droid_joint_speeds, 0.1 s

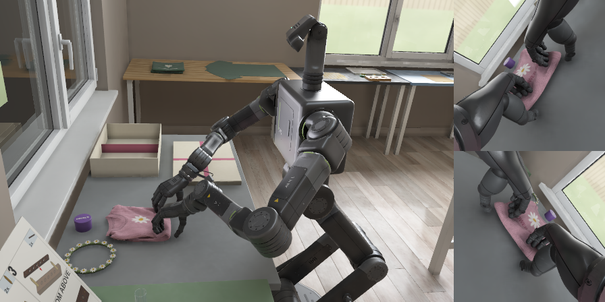R joints 44 32 -72 106 14 -60 47, 467 -44 19, 17 0 -98, 87 47 15, 41, tips 15 18 124, 21 75 126, 4 75 125, -13 76 122, -28 77 109. L joints 53 39 -83 109 15 -55 56, 464 77 20, 18 0 -98, -87 47 -15, 41, tips 14 -19 124, 21 -75 125, 4 -75 125, -13 -76 122, -27 -77 109. Torso joints 295. Base. Camera 475 1173 812, -16 -90 -41, -99 15 5

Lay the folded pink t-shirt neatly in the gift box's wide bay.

[-0.04, -0.01, -0.02, 0.03, -0.18, -0.03, 0.03, 0.63, 0.010, 0.050, 0.000, 0.001, -0.031, 0.000, 0.000, 0.000, 0.000, 0.000, -0.030, 0.000, 0.000, -0.030, 0.000, 0.00, 0.00, 0.00, 0.00, 0.00, 0.00, 0.00, 0.63, 0.008, -0.054, 0.000, 0.000, 0.020, 0.000, 0.000, 0.012, 0.000, 0.000, 0.020, 0.000, 0.000, 0.030, 0.000, 0.000, 0.000, 0.000, 0.00]
